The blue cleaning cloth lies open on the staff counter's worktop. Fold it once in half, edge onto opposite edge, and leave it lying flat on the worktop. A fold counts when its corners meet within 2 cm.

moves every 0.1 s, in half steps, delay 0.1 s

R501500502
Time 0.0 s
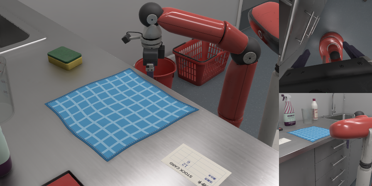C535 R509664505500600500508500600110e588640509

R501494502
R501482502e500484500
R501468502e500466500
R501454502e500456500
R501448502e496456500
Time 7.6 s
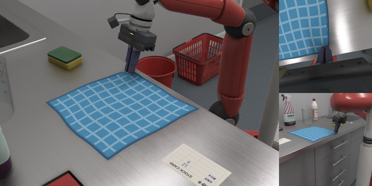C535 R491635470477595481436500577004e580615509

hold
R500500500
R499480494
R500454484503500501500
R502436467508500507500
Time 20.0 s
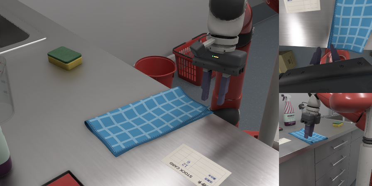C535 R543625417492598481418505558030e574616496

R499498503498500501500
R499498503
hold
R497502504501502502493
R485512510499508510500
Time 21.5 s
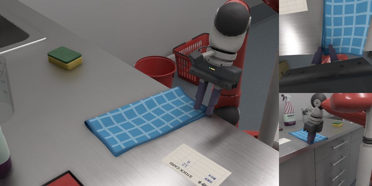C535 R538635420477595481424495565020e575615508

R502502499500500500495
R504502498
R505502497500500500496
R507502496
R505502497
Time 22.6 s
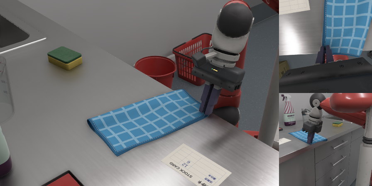C535 R540635419477595481424495565006e575615506

R503494501503500485514
R513500495506500481500
R524500489507500480516
R527500487508500482500
R526502490509498484500
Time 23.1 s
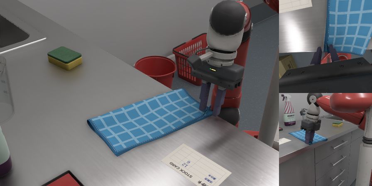C535 R543634417492599485424504565030e575616498

R519506494506498490500
R512510498
R505508502499500498500
hold
R500504500
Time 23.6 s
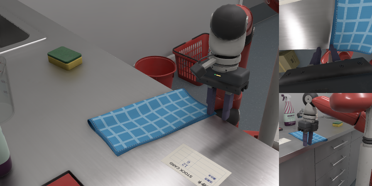C535 R547635416499599488424507565030e575616496

R500502500
R500490500
R500474500498500501500
R497454504494502510500
R494444506489502517500
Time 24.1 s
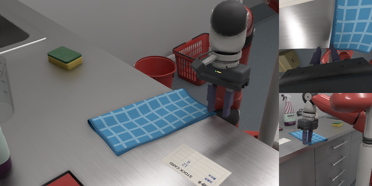C535 R546630415496599487424505565030e575616494

R496460505489500513500
R498486501496500505500
hold
R499500503
R497502506500502500497
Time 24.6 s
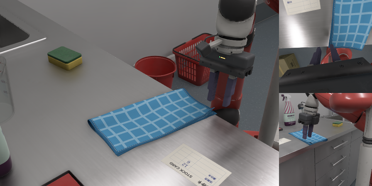C535 R546625416490598483424503565030e575616495

R480510518501512502497
R464518529502524504500
R464524531504528503500
R476528522504524503500
R490528508502514504500
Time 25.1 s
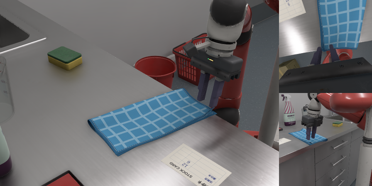C535 R540630421486598487436501577027e575615499

R502524499501506502500
R505520497
R502514499
R501508502
R501504502
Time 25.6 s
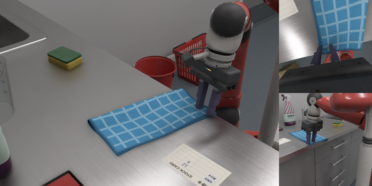C535 R539635421484598488439500579027e575615502

hold
R500502500500500500496
R502504499
R504504498500500500490
R503502496
R503502496
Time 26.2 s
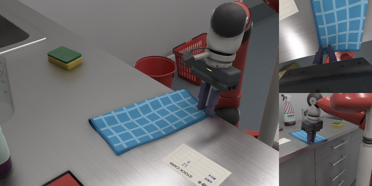C535 R540635420484598488439500580016e575615502

hold
hold
hold
R502492499500500500503
R500478500
R493456495
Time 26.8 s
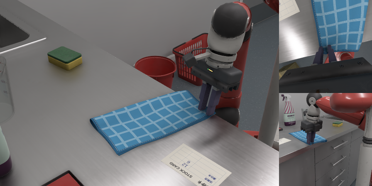C535 R540634420484598488439499580019e575615500

R485446490
R488464491
hold
hold
hold
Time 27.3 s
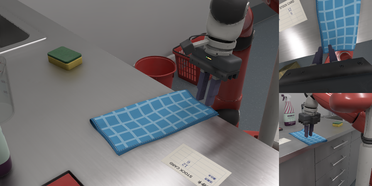C535 R538626418484598488439499580019e574617493

hold
hold
R501498502
R501496502
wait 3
R477496492497500504507
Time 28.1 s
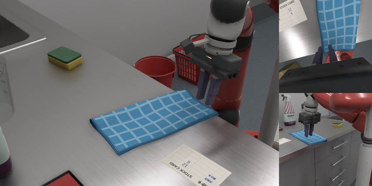C535 R538626418484598488439499580019e574617492

R452494483493500508515e499506473
R429494475489502513500
R419490469485502518508
R406494465483502523500
R402496463482502526508
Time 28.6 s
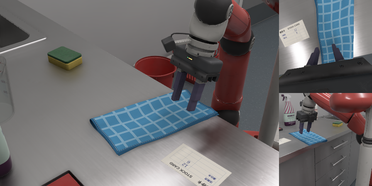C535 R519624411471593479441500580042e572618486

R400502464482504526500
R403506464481504524500
R414514467484502520500
R426522472488502516500
R449528482
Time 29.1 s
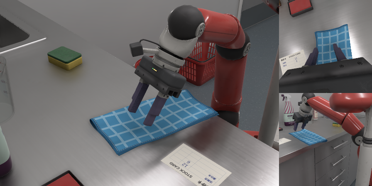C535 R497627402455583468442500582050e569619483

R472530490497500504500
R491520496
hold
hold
hold
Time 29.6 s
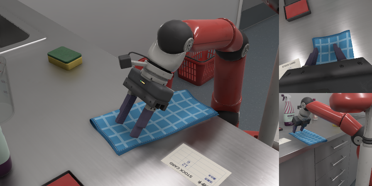C535 R491632400452581467443500582050e568620482

R501498502
hold
R501504502
R501508502
R501510502
R502510504
R502510504
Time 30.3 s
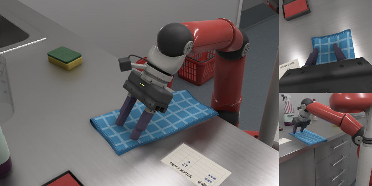C535 R491634400452582467443500582050e568619483

R503508501
R503510501
R501498502500500500500
hold
hold
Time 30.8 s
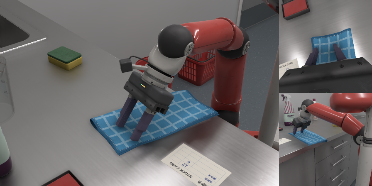C535 R491634400452581466443500582050e569619484

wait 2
R501500502
hold
R500500500
R499502498
R493502495
R488502491
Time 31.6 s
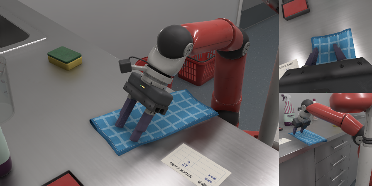C535 R490635399452581467443500582050e568619483

R481502486502500499500
R476502481
R476502481
R481502486
R488502491
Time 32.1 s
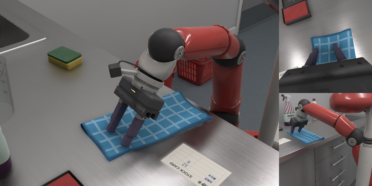C535 R485635395453582467443500582050e564623476

hold
hold
hold
R505484504
R513464511
R527446524501500497500
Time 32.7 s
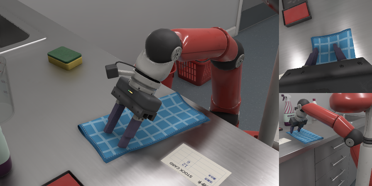C535 R485633395453582467443500582050e563623475

R541436537504500495520
R554440548505500493500
R563448552505500493539
R566452557505500493500
R566458557507500492530
